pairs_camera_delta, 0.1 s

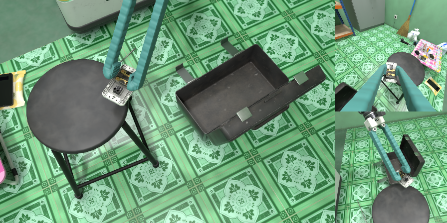R -117 -97 917, -32 80 51, -87 -46 18, 45. Camera 1315, -4 -39 -92

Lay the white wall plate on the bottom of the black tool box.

position x=+42 y=-13 z=+15 rotation rx=-0.5 ry=-6.0 rz=-7.2 grip=-9
